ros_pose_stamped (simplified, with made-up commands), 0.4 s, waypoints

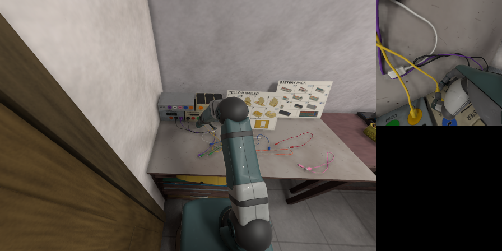R 721 77 39, 76 -43 -48, -1 74 -67, 0, tips 17 36 106, 19 57 108, 6 44 63. Base. Camera 20 176 757, 68 3 -74, 4 -100 0
pose: {position: {x: 0.7211, y: 0.0770, z: 0.0387}, orientation: {x: -0.157, y: 0.847, z: -0.324, w: 0.390}}
gripper: {position: 0.0000}
thumb: {thumb_x: 0.0172, thumb_y: 0.0361, thumb_z: 0.1063}
index: {index_x: 0.0192, index_y: 0.0570, index_z: 0.1084}
middle: {middle_x: 0.0064, middle_y: 0.0443, middle_z: 0.0633}
base: {forward: 0.0000, left: 0.0000, turn_left: 0.000}

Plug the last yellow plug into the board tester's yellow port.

pose: {position: {x: 0.7233, y: 0.0783, z: 0.0389}, orientation: {x: -0.160, y: 0.848, z: -0.324, w: 0.386}}
thumb: {thumb_x: 0.0201, thumb_y: 0.0542, thumb_z: 0.0949}
index: {index_x: 0.0221, index_y: 0.0390, index_z: 0.0954}
middle: {middle_x: 0.0065, middle_y: 0.0444, middle_z: 0.0634}
base: {forward: 0.0001, left: 0.0000, turn_left: 0.000}
